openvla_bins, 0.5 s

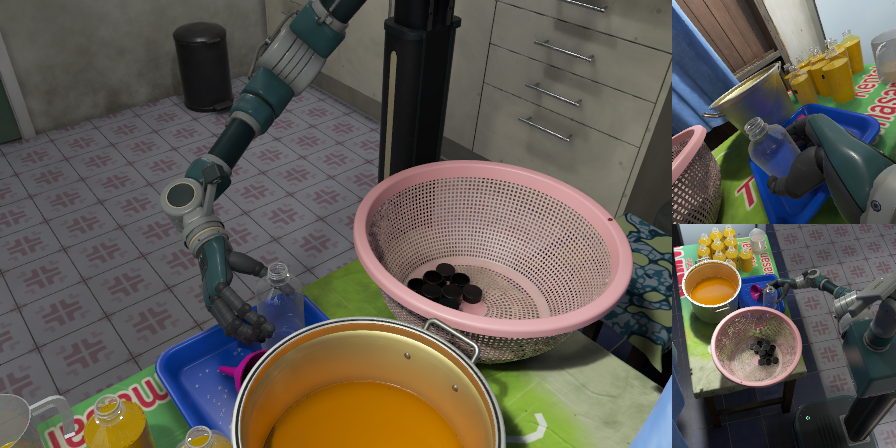R -84 115 830, 87 48 3, -28 55 -79, 65, tips 15 11 124, 20 94 127, 5 89 126, -12 88 122, -28 90 109. Camera 670, 0 -80 -60

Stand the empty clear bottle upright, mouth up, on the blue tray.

106 113 125 128 128 128 230 128 119 128 128 134 126 127 132 127 128 134 128 128 133 126
